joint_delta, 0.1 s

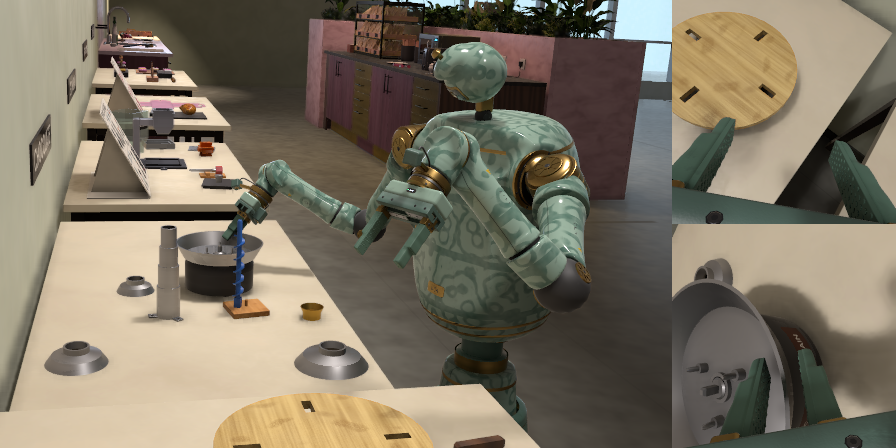R joints 2 34 47 99 86 -103 48, 405 -590 108, 65 4 -76, -54 -69 -49, 25. L joints 58 48 -17 115 91 -134 86, 551 375 348, 69 15 -71, 21 -98 0, 78. Torso joints 344. Base. Camera 1249 1429 708, -49 -84 -24, -87 49 5

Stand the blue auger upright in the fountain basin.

R491503508509512495507500 L500500500500501500501500 B500500500
